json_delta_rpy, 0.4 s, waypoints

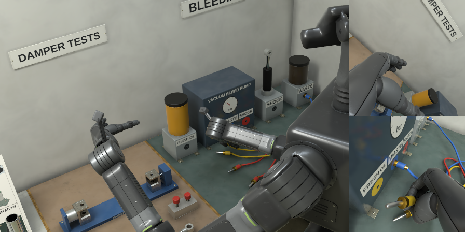R 529 -320 33, 39 -12 -91, -31 -95 0, 0, tips 12 58 100, 24 28 93, 7 46 63, -10 43 55, -22 42 50. L 589 142 386, 14 -97 -17, -96 -18 21, 96, tips 15 12 123, 21 -106 124, 4 -106 125, -13 -107 122, -28 -104 102. Base. Camera -274 889 1124, 55 -63 -54, -79 -61 -8

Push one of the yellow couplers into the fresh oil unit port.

{"right": {"position": {"x": -13.1, "y": 17.6, "z": -1.7}, "rotation": {"roll": 2.0, "pitch": -0.4, "yaw": 17.4}, "thumb": {"thumb_x": 11.1, "thumb_y": 13.9, "thumb_z": -14.4}, "index": {"index_x": 0.9, "index_y": -0.6, "index_z": -0.9}, "middle": {"middle_x": -0.1, "middle_y": -1.2, "middle_z": -1.0}, "ring": {"ring_x": -0.1, "ring_y": 0.0, "ring_z": -0.3}, "little": {"little_x": 0.3, "little_y": 0.0, "little_z": 0.1}}, "left": {"position": {"x": -0.5, "y": -0.2, "z": 0.2}, "rotation": {"roll": 0.1, "pitch": -0.1, "yaw": 0.0}}}
